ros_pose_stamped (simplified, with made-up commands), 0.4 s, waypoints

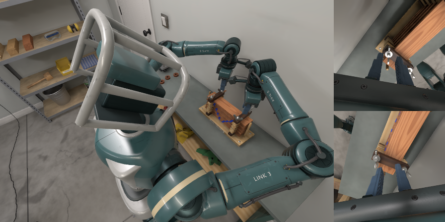R 488 -74 197, 0 0 -100, 78 63 0, 26. L 528 94 195, -1 0 -100, -87 -49 0, 27. Base. Camera 6 -294 750, 27 59 -76, 84 -53 -11
right_pose: {position: {x: 0.4879, y: -0.0738, z: 0.1975}, orientation: {x: -0.431, y: -0.902, z: 0.000, w: 0.002}}
right_gripper: {position: 0.0258}
left_pose: {position: {x: 0.5278, y: 0.0941, z: 0.1946}, orientation: {x: 0.862, y: -0.507, z: -0.003, w: 0.001}}
left_gripper: {position: 0.0267}
base: {forward: 0.0000, left: 0.0000, turn_left: 0.000}

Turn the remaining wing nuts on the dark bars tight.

right_pose: {position: {x: 0.5278, y: -0.0734, z: 0.1945}, orientation: {x: -0.221, y: -0.975, z: 0.002, w: 0.000}}
left_pose: {position: {x: 0.5279, y: 0.0941, z: 0.1946}, orientation: {x: 0.862, y: -0.507, z: -0.003, w: 0.001}}
